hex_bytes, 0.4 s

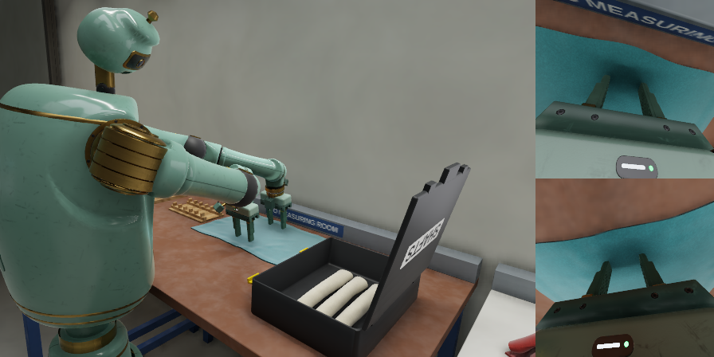R -57 485 1153, 11 99 13, -76 -1 65, 49. L 56 485 1279, 11 98 14, 76 1 -65, 51. Base. Camera 509, 1 24 97, 100 -4 0

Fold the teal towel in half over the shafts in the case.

7FE8008158008008008D9800801824800800800897800800800
